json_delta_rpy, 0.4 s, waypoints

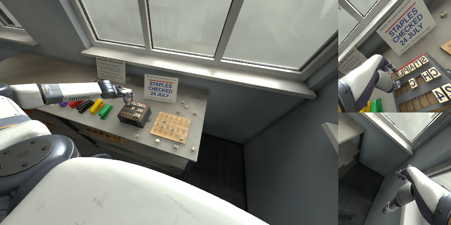R 346 -471 304, 0 0 -100, 100 0 0, 96, tips 15 -12 123, 21 106 124, 4 106 125, -13 107 122, -28 104 102. L 499 466 105, 0 0 -100, -100 -9 0, 16, tips 15 -25 124, 16 -69 126, 7 -44 69, -9 -41 61, -21 -40 55. Base. Head 22 53. Camera 119 28 675, 56 23 -80, 38 -93 0

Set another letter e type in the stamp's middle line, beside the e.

{"left": {"position": {"x": 0.4, "y": -0.9, "z": 7.0}, "grip": 0.18, "thumb": {"thumb_x": 0.1, "thumb_y": 0.4, "thumb_z": 0.0}, "index": {"index_x": 0.0, "index_y": -0.1, "index_z": 0.0}, "middle": {"middle_x": -0.7, "middle_y": 0.8, "middle_z": 4.9}, "ring": {"ring_x": -1.0, "ring_y": 0.0, "ring_z": 4.5}, "little": {"little_x": 0.2, "little_y": 1.6, "little_z": 4.1}}, "base": {"forward": 0.0, "left": 0.4, "turn_left": 0.0}}
